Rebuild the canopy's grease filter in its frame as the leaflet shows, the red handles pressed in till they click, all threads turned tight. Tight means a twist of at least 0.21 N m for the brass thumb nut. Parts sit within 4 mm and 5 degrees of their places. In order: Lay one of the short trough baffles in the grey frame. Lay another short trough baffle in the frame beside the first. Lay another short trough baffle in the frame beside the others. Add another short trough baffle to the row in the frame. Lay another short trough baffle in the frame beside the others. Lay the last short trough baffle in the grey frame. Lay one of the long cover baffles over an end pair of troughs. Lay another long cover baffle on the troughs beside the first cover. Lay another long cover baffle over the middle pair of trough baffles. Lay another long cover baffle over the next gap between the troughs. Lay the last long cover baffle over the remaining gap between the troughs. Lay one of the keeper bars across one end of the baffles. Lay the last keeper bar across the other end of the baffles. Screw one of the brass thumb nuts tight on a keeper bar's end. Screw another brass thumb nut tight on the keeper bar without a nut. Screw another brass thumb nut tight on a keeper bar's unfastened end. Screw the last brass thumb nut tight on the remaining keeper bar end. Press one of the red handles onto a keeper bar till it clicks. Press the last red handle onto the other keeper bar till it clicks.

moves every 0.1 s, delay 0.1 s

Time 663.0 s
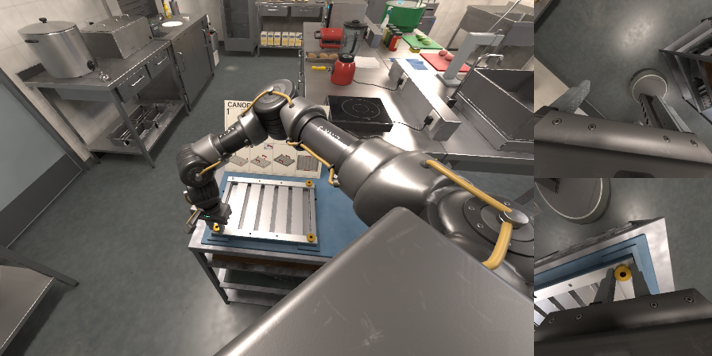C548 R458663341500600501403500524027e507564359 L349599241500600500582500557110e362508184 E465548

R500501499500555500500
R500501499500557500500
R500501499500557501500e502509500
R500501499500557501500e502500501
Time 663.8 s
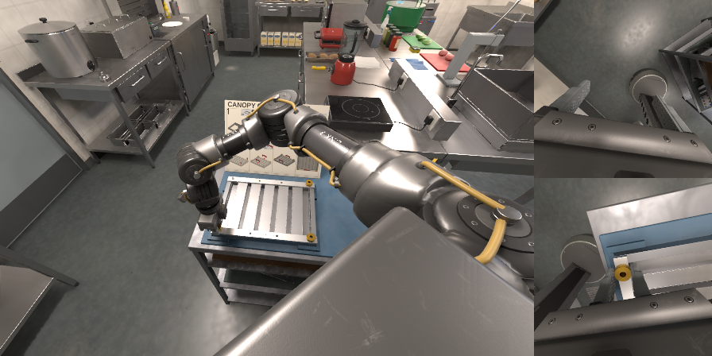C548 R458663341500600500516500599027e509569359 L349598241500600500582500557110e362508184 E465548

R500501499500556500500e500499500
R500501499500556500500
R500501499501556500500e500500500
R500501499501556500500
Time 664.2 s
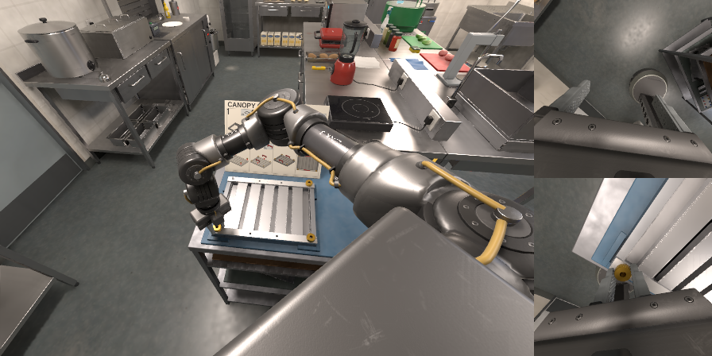C548 R458663341500600500582500558027e509569359 L349598241500600500582500557110e362508184 E465548

R500501500500556500500e499497500
R500501500500556500500
R500501499500556500500e501502500
R500501500500556500500e500500500
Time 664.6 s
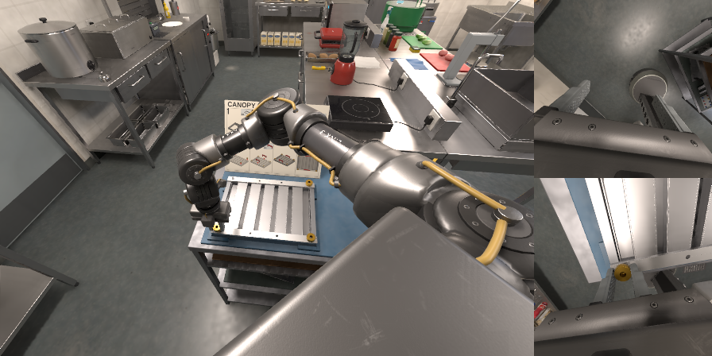C548 R458663341500600500600500491027e509569359 L349598241500600500582500557110e362508184 E465548

R500501499500556500500
R500501499500556500500e500499500
R500501499500556501500
R500501499500556500500e500499500
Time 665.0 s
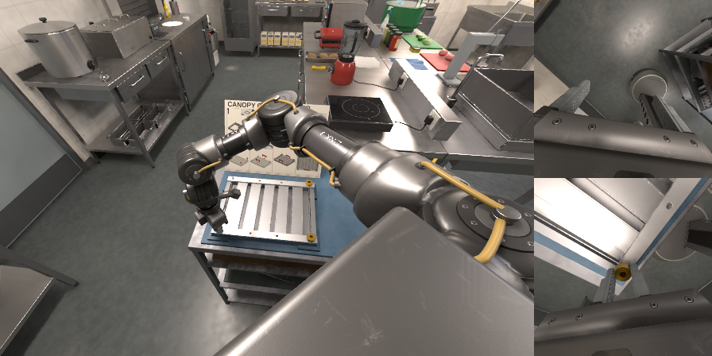C548 R458663340500600500556500417027e509569359 L349598241500600500582500557110e362508184 E465548

R501501499500556500500e500499500
R501501499500556500500e500500500
R501501499500556500500e500500500
R501501499500553500510
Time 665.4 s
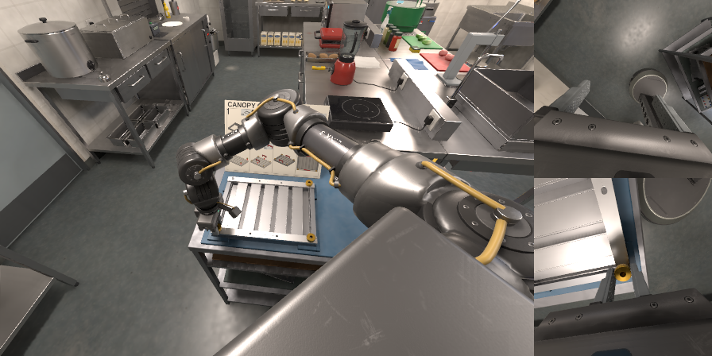C548 R458663341500600500480500402027e509569359 L349598241500600500582500557110e362508184 E465548

R501501499500534500509
R500501499500515500500
R500500500
R500499500500497500500
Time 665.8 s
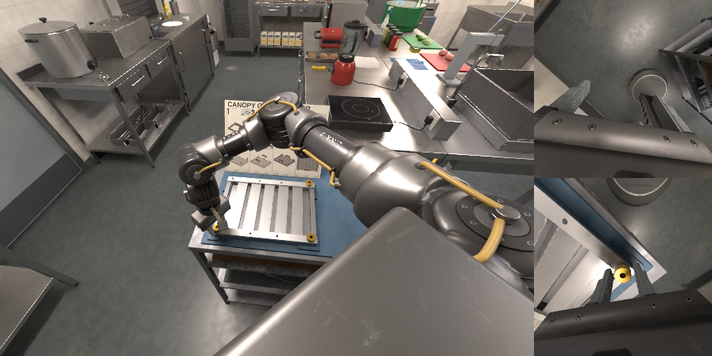C548 R458663340500600500435500424036e510570359 L349598241500600500582500557110e362508184 E465548

R500500500500477500500e497492500
R500500500500455500500
R500500501500443500500
R500499500500441500500
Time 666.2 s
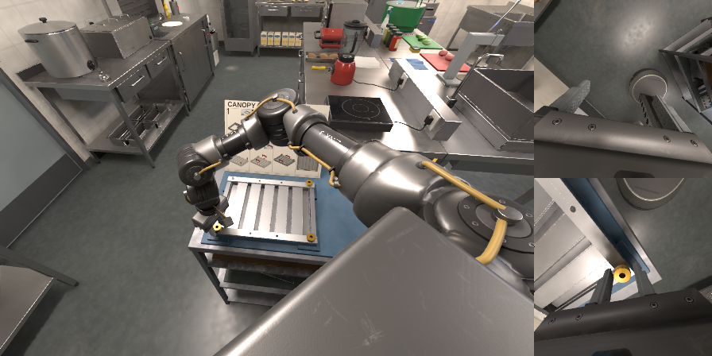C548 R458663340500600500451500413036e508568359 L349598241500600500582500557110e362508184 E465548

R500499500500441500500e495486499
R500500500500441500500
R500500500500441500500e493486498
R501500500500441500500
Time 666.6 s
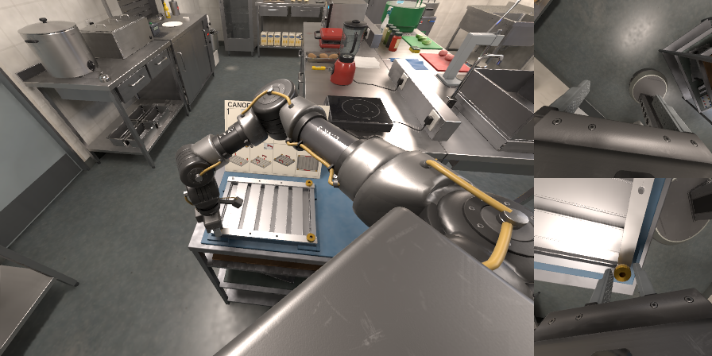C548 R458663340500600500532500405036e506563359 L349598241500600500582500557110e362508184 E465548

R500499500500441500500e492485497
R500500500500441500500
R500499500500441500500
R501500500499442500500e498494499
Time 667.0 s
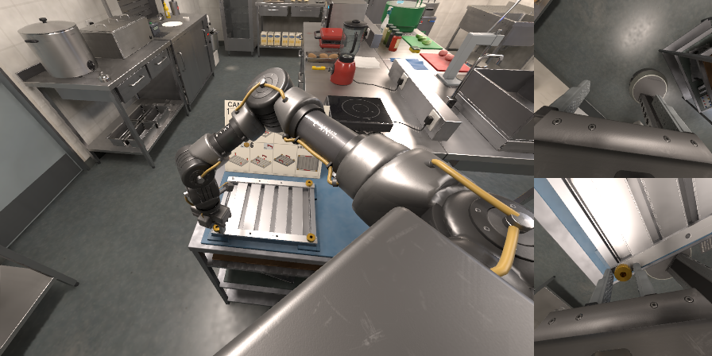C548 R458663340500600501592500460036e504557358 L349598241500600500582500557110e362508184 E465548

R500499500500441500500e499499500
R501500500500441500500e501502501
R500500500500441500500e499501500
R500501500500441500500e499501500
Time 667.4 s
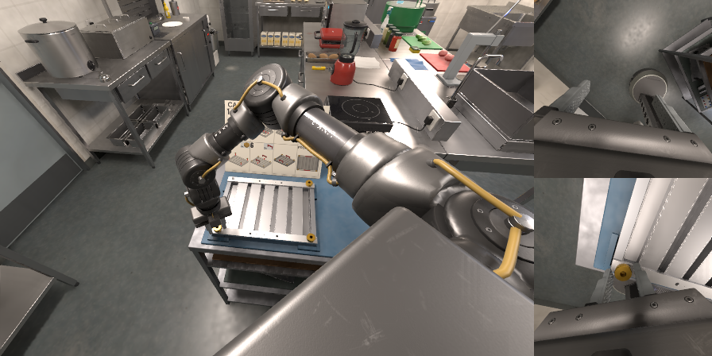C548 R458663340500600500591500542036e503556357 L349599241500600500582500557110e362508184 E465548

R500500500500441500500e499500500
R500500500500442500500e499499500
R500499500500441500500e500502501
R500500499500441500500
